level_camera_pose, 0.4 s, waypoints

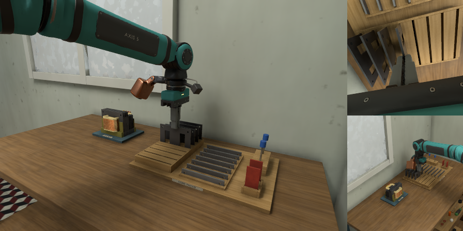R 9 218 670, 0 100 0, -50 0 -87, 3. Camera 324, 0 27 96, 100 -1 0
R502554418500600500450500413003

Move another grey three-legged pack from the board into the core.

R500532419500600500449500414000
